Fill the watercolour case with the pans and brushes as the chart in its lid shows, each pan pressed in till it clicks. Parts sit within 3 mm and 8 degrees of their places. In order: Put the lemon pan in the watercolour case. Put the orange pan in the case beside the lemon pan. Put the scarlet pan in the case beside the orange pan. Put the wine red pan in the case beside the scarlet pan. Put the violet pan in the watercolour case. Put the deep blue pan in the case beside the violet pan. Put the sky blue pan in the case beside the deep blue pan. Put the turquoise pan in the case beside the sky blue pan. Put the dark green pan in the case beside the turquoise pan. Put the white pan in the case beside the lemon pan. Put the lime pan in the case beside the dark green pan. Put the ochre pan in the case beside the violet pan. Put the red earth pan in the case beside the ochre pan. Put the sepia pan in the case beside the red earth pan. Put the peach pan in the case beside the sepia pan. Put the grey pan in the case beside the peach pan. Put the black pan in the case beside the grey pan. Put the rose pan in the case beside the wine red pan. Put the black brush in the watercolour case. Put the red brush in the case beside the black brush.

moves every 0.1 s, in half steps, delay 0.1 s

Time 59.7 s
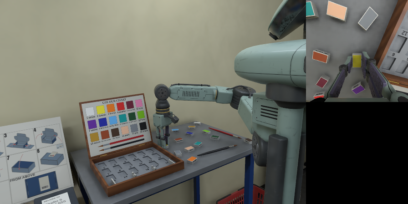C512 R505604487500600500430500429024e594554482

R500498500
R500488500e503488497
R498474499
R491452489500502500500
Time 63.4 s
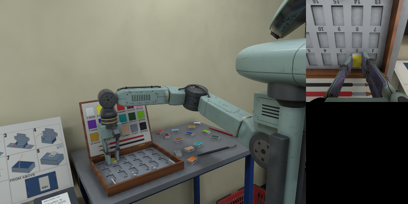C512 R450601450499600501413499451024e538547469

R500498500
R500498500498500499500
hold
hold
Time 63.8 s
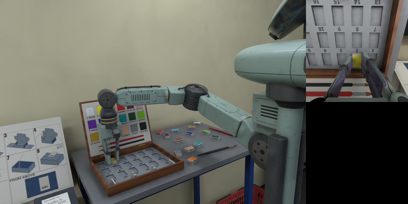C512 R450601450499600501413500451024e538547469

R500496500
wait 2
R500494500498500499510
R500494500498500499506
hold
R500500500
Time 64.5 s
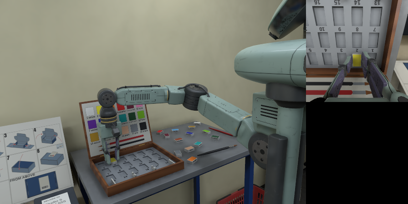C512 R450600450500600500413500451030e538547469

R500496500
R500482500
R511466499500504500500
R531456500500512500500
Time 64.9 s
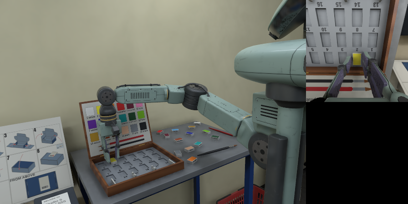C512 R450596450500600500413500452030e539545469

R557460501500520500500e551468514
R578478498500528500500e571468521
R590494496500534500500e581492532
R595500497498538499500e581512535
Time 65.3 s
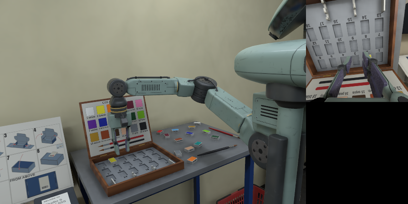C512 R465591450499600501405499469030e552540473

R595502500498538499500
R592500500498536499500
R595500497498536499500
R595500497498536499500
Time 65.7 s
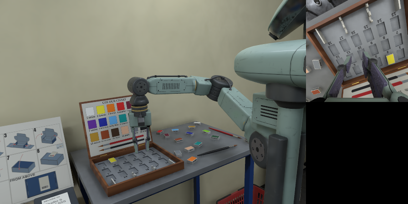C512 R488591450499600500400499499030e571540478

R593502498498536499500e586504507
R593500498500538497500e584518509
R591500499498536499500
R593502498498536499500
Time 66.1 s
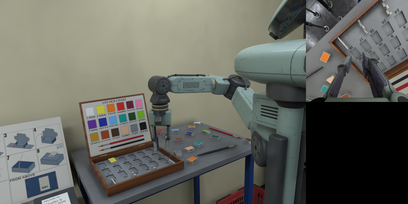C512 R505591449499600501403499522030e590542479

R596502498498536499500
R593502498498536499500
R582508499498532499500
R567520499500526497500
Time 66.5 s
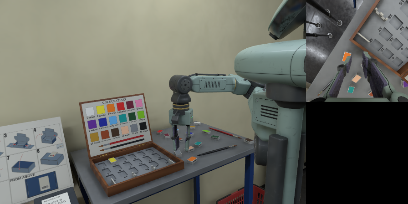C512 R525592449499600501411499546030e611543475

R544526498500518497500
R520524498
R504516501
R500510500
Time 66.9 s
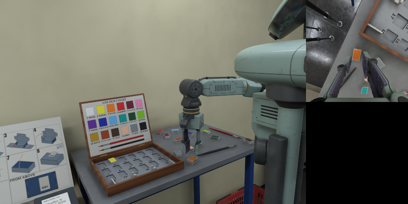C512 R531597449500600501415500553030e617545474

R497506500
hold
hold
hold
R501514498500500500512e503500500
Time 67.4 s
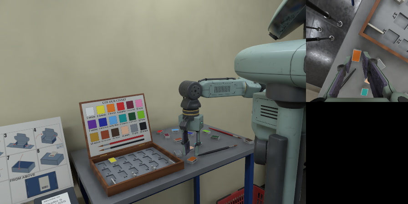C512 R530597449500600501415500553030e617546474

R500526497500502500500e502504501
R500530497e500508503
R498526499e502510504
R500516500e502506501
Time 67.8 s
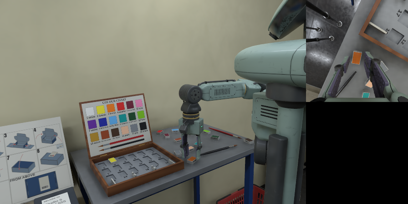C512 R530602448500600500416500554042e617547474

hold
hold
hold
R500500500500500500472
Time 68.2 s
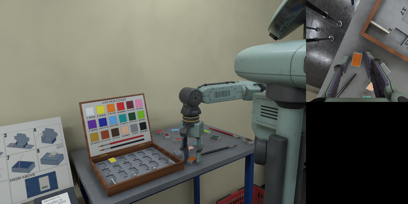C512 R530604448500600500416500554042e617547474

hold
hold
hold
hold
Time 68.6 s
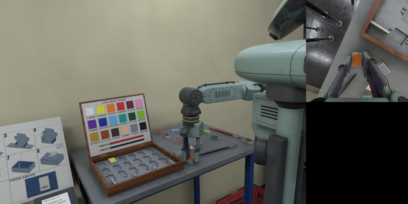C512 R530604448500600500416500554025e617547474

hold
hold
hold
R500498500
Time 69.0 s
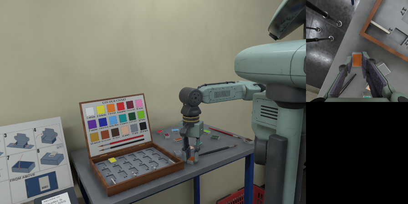C512 R530604448500600500416500554024e617547474

R500488500
R499476502
R492452501500496500500
R477434502498490499500
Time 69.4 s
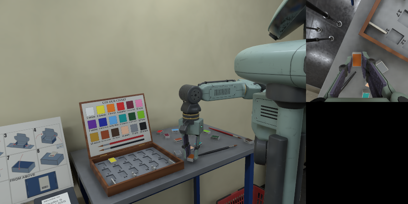C512 R529596449500600500415499552024e616545474

R452444507498480499500
R427466509500468500500
R416486509500464500500
R413496510502462501500
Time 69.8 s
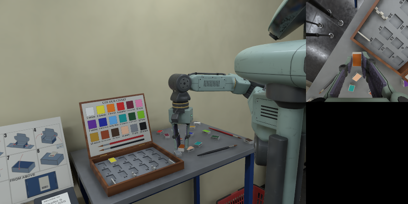C512 R516590450501600500406501535024e601542478

R416500509502462501500e416502515
R414500511500462503500e417506511
R413500510500462503500e415508507
R414502511502462501500e416510502
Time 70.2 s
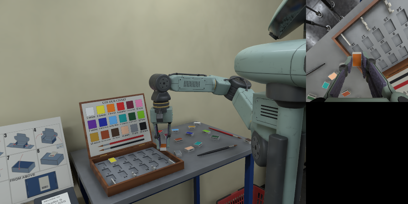C512 R496589452500600500400500504024e582544480

R414502511502462501500e418510498
R413502510502462501500
R413502510500462503500
R414500511500462503500
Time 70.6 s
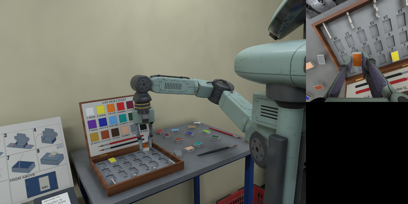C512 R480589454500600500402500480024e564546479

R414502511502462501500
R417506511502464501500e426508479
R430520508502470501500e442512482
R447532507502478501500e458518488
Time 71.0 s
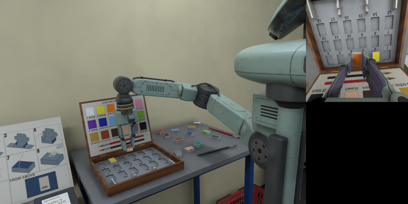C512 R461592456501600500411500454024e549549475

R472534505502488501500e480518496
R493524502
R500516500
R500510500499500502500
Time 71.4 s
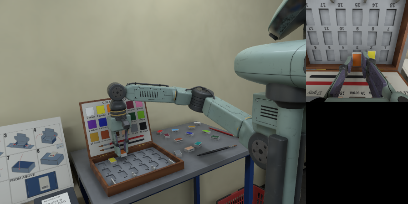C512 R459597457500600500413500451024e546552475

hold
hold
hold
hold
R500508500
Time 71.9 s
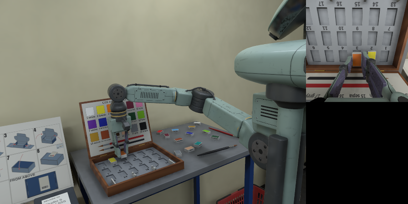C512 R459597457500600500413500451024e546552475

R501518498
R501520498
R500516500
R500514500
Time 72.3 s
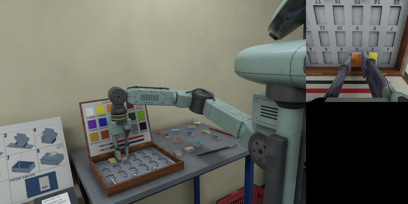C512 R459601457500600500413500451024e546554476

R500516500
R500522500
R500532500
R500534500
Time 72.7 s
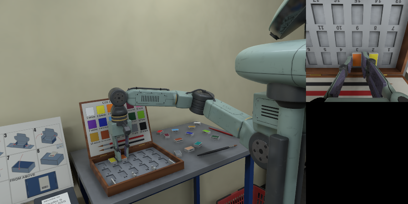C512 R459601456499600500413499451024e547555476

R500532500
R500514500
R500500500e500488497
R500496500e500488497
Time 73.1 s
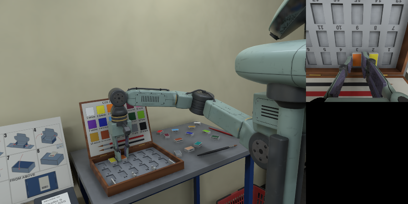C512 R459602457499600500413499451024e547554476

Re498496499
hold
hold
R500496500500500497510
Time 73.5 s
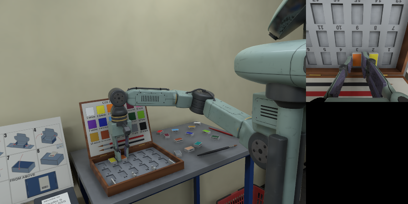C512 R459602457499600500413499451024e547554476

R500496500500500497506
hold
hold
R500498500
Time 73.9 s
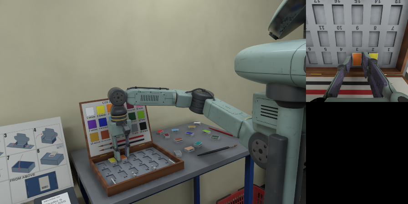C512 R459601457500600500413500451030e546553475

R500486500
R506474500500502500500
R530462499500506500500
R558458503500514500500
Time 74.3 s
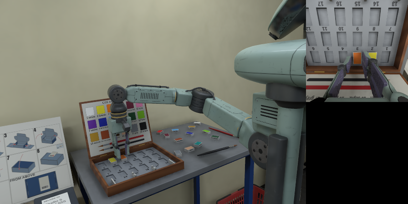C512 R461596456500600500412500452030e548551476

R579462518498522499500e572478520
R591470533498530499500e590480521
R593480551500534497500e594488520
R589490563500536497500e592494515
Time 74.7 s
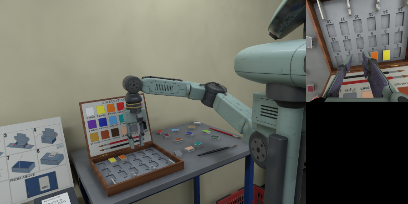C512 R480589463500600500404500471030e566547480

R583496569498538499500e589496510
R582498573500538497500e585498505
R576498581500538497500e575500501
R565498587500538497500e561500499
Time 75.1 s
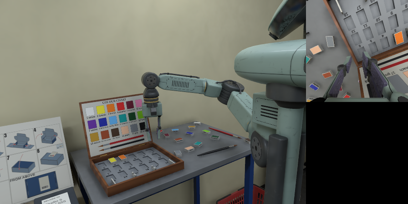C512 R497588478501600499400501498030e584547481

R546500597501536498500e540504500
R529504601501532498500e518504500
R517506606500530500500e499504502
R508504607502528501500e485504503
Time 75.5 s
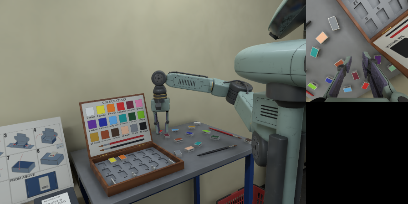C512 R504589500501600498403501523030e589548482

R506506607503528500500e477504502
R506506607503530500500e469504502
R500512608503528500500e456504502
R488516603504524501500
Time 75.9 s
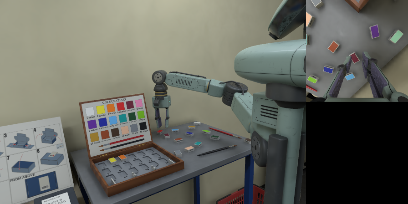C512 R505590523501600498410502543030e582549482

R477522586504516501500
R472526560503508503500
R480524533
R491518511503500500500
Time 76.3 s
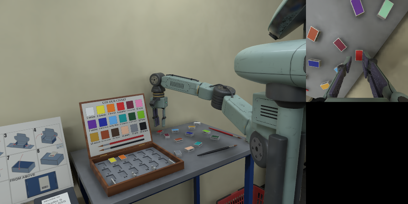C512 R501595537500600499414500551030e571553482

R496512499
R497508500
R499504502
hold
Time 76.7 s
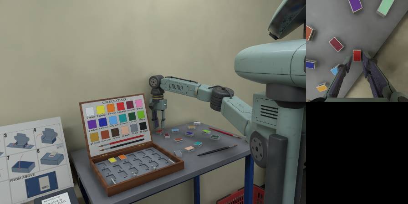C512 R501597537500600500414500550030e571554482

hold
hold
R498514499500502500506
R498528499
R500534500500502500500
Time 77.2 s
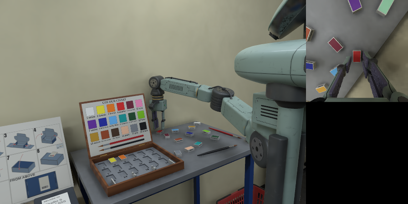C512 R501600536500600500414500551036e572555483

R500526500
R498514499
hold
hold
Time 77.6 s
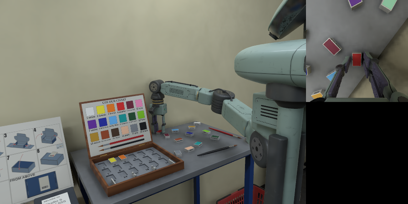C512 R501604536500600500414500552036e572557483

hold
R500500500500500500478
hold
hold
hold
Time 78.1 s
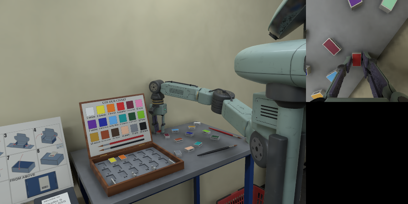C512 R501604536500600500414500552025e572557483

hold
hold
hold
hold
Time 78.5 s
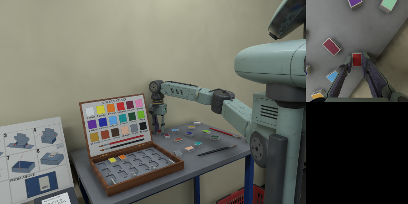C512 R501604536500600500414500552024e572557483

R500494500
R500484500e498486496
R505466491e507476495
R515448476500496500500e525470495
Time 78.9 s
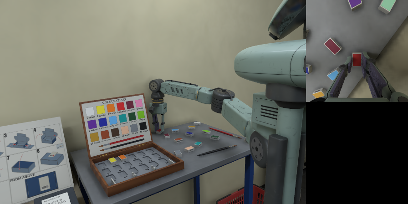C512 R501600536500600500414500552024e573555483

R518440455500490500500e538468496
R514444431498482499500e544470495
R509460413498476499500e545480496
R501478401497470497500e544490495
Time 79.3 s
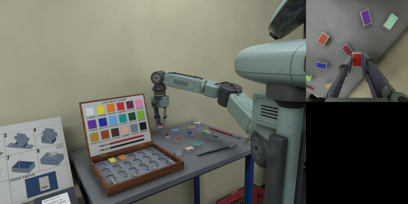C512 R504589522500600501409500541024e582549482

R498492398497468497500e532494496
R496496397496468499500e529494496
R496498394497466500500
R492498396497466500500
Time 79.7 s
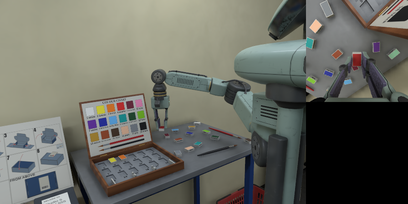C512 R503588500501600501402500518024e589547481

R482498398497466497500
R470498403497464497500e476496500
R458500411497462500500e463496500
R450502417499462502500e452500501
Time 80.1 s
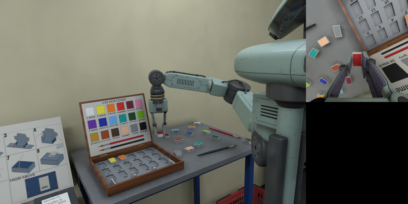C512 R498587480501600500400501492024e585547481

R442504427499464502500e439504501
R432506434499464502500e429502497
R423512445499466502500
R414518458499468502500
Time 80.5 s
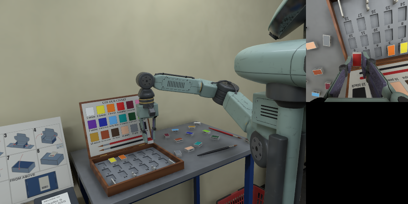C512 R484589466501600500406501466024e570548481

R418526472499472502500
R428530486500478503500
R454526498502488504500e464510493
R480522502502496501500
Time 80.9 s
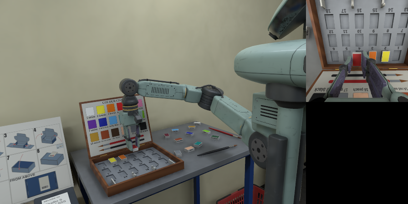C512 R469595462500600500413500451024e556551479

R496516502
R502514501
R502508501
hold
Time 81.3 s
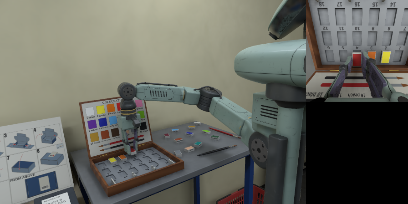C512 R469597462500600500413500451024e556552479

hold
R498508499
R498516499
R501518498
R501516498
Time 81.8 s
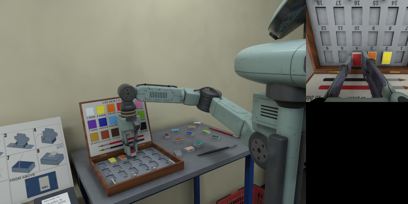C512 R468599462500600500413500451024e556554479

R500514500
R500516500500498500500
R500522500
R500532500
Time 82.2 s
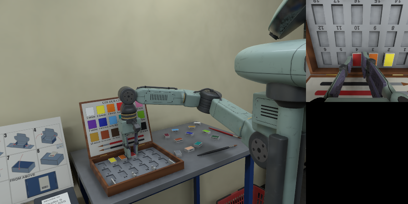C512 R468601462500600500413500450024e556555480

R500534500
R499532502
R500514500e503498500
R500500500
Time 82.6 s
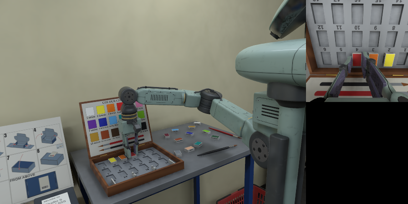C512 R469601462500600500413500450024e556555479

R500496500
hold
hold
R500496500498500499510
R500496500498500499506
